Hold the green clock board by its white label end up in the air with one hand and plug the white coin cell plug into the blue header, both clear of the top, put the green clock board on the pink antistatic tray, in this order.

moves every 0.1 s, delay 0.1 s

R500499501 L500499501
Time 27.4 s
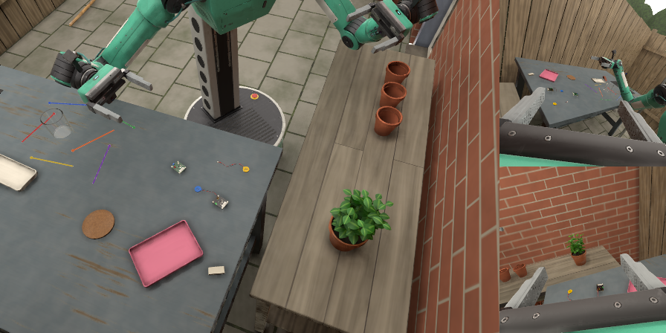C557 R428655397588507453453503412110e364712490 L572642451413507452452478585110e602705540

R500498501 L500498501
R500495501e500495500 L500495502e500495500
R500490502e500490501 L500490502e500490501
R500484502e501485501 L500484502e500485501
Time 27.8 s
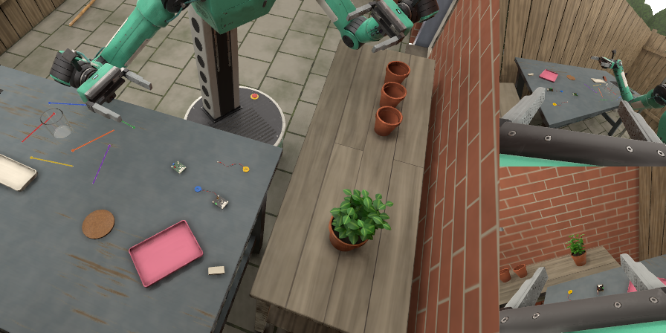C557 R428653397588507453453503412110e364712490 L572641451413507452452478585110e602705539

R500480502e500481500 L500480501e500481500
R500476501e499478498 L500476501e500478499
R500473501e498476497 L500474501e501476498
R500474501e499477498 L500474502e501477499
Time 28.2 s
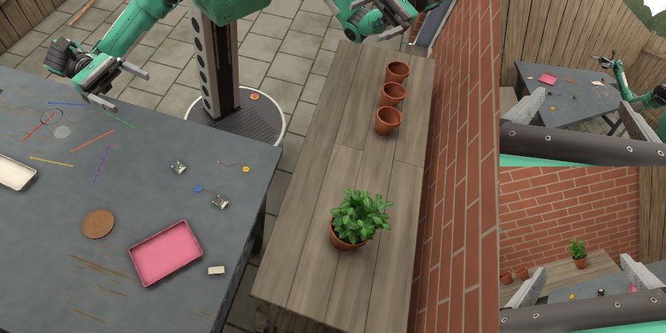C557 R428645397588507453453503412110e364704490 L572632451413507452452478585110e602697539

R500477501e500478500 L500477502e500478500
R500477502e500478500 L500477502e500478500
R499478502e500478500 L500478501e500478500
R500478501e500478500 L500478501e500478500
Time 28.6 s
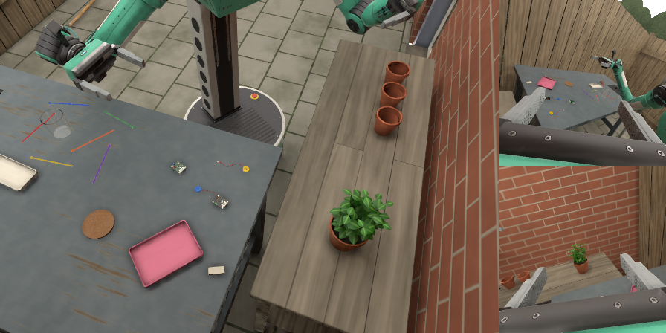C557 R428635397588507453453503412110e364694489 L572622451413507452452478585110e603687539

R500477501e500478500 L500478501e500478500
R500477501e500478500 L500478502e500479500
R500477502e500479500 L500478502e500479500
R500479502e500479500 L500478501e500479500
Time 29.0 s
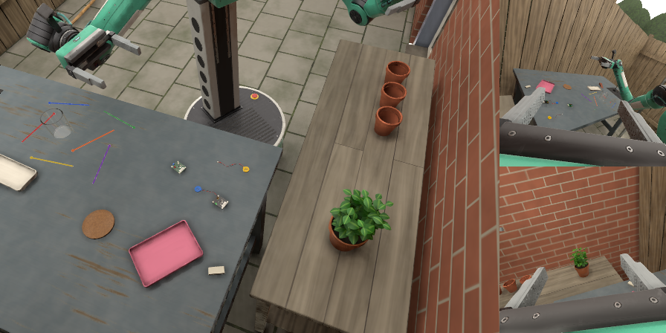C557 R428626397588507453453503412110e364685489 L572613451413507452452478585110e603678539

R500478501e500479500 L500477501e500478499
R500479501e500479500 L499479502e500479500
R500477501e500479500 L499478502e500479500
R500478502e500479500 L500478501e500479500
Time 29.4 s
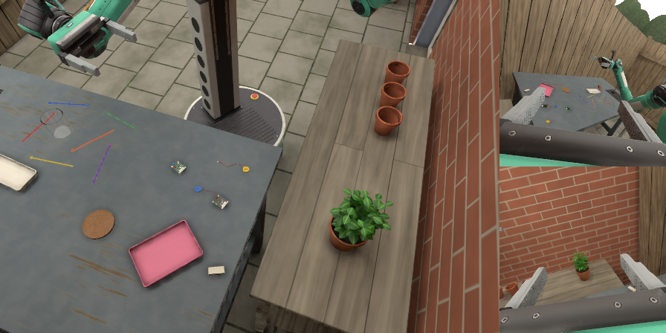C557 R428617397588507453453503412110e364676489 L572605451413507452452478585110e603669539

R500479502e500479501 L500479501e500479500
R499479502e500479500 L500479502e500479500
R500478501e500479500 L500479502e500479500
R500478501e501479500 L500478502e500479500
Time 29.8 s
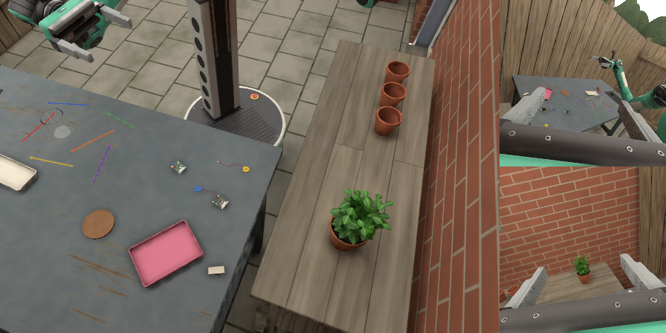C557 R428608397588507453453503412110e364668489 L572596451413507452452478585110e603660539

R500478501e501479500 L500479501e500479500
R500478502e500479500 L500478501e500479500
R500478502e500479500 L500479502e500479500
R500481502e501480502 L500481502e499481501
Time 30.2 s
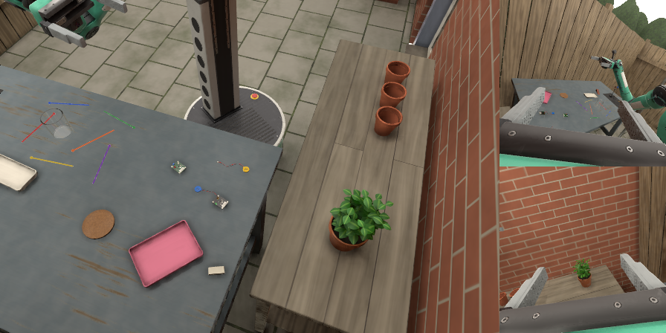C557 R428599397588507453453503412110e364659489 L572587451413507452452478585110e603651539

R500486502e502483504 L500486502e498484502
R500491501e501489503 L500491502e499490502
hold
hold
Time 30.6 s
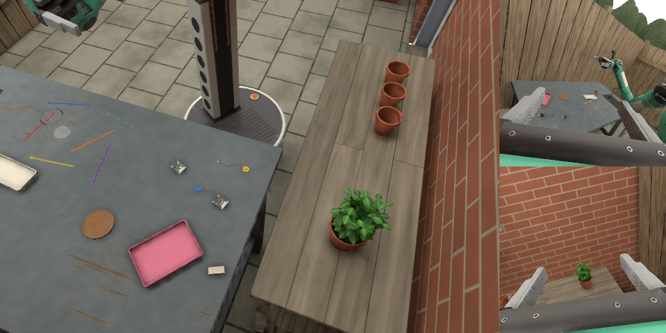C557 R428594397588507453453503412110e364652490 L572582451413507452452478585110e602645540

hold
hold
R500501502500500500460 L499500502500500500460
R501511503501501502460 L495510504501499497460
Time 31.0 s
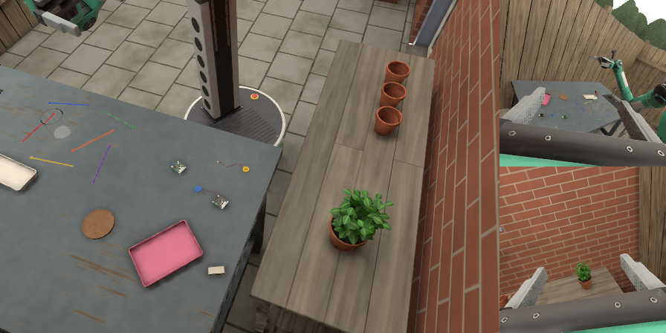C557 R428594397588507453453503412110e364652490 L572582451413507452452478585110e602645540

R502524503503501505460 L491522506502498494460
R503537503505502508479 L486535510503498491465
R503547503506503510500 L483544512504497490500
R504553503507503510500 L482549512504497489500e496518526
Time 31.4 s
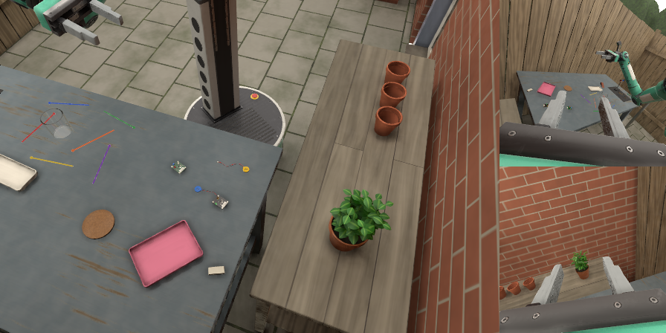C557 R429606397586517452450503413060e364653494 L568593453415516450447480583050e602648545

R504553503507503511500 L481549512504497488500e495517525
R503553502507503511500 L481549512505497488500e496515525
R503553502507503511500 L481549513505497488500e497514525
R503553503507503511500 L482549513505497488500e497513524
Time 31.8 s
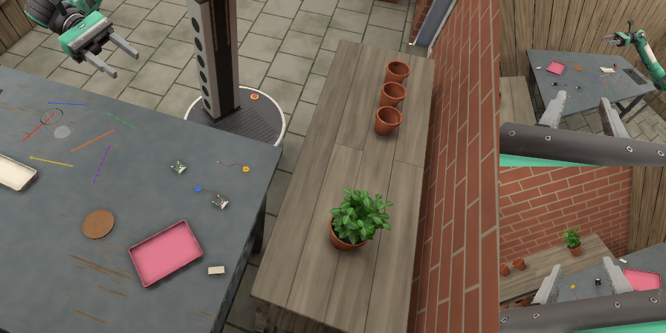C557 R431629398580534450446504416060e363653503 L560614457422533448440484579050e600655555

R503553504507503511500 L482548513505496488500e496512523
R502553504507503510500 L482548513505496488500e495511523
R502553503507503510500 L482549513505497488500e494510522
R502553503507503511500 L482549513505497488500e493510520
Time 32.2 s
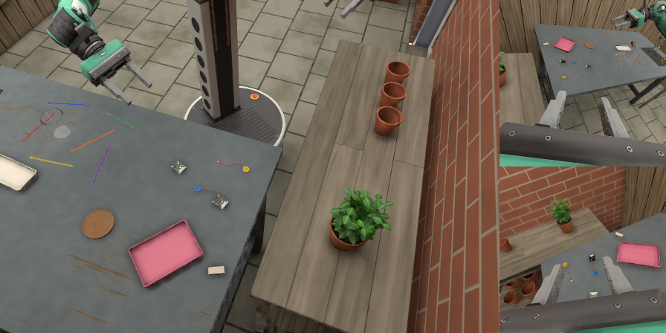C557 R432651399572550451442504419060e361652507 L552635462432550446434489574050e598661566

R503552503507502511500 L482549513504497488500e492510519
R503552504507503511500 L482548513504497488500e491510518
R502552504506503511500 L483546513505497488500e490509515
R502552504506503511500 L486539511504497490500
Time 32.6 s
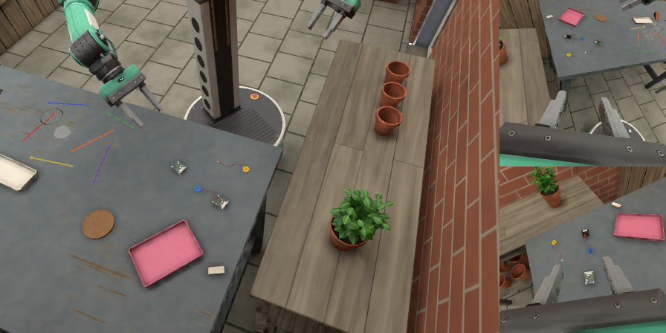C557 R434674400561565454439502421060e361651507 L545655467444564447429496571050e595665574

R502552503507503510500 L489529509503498492500
R502551503505502508500 L494516505
R501549503503501506500
R500541503502501503500
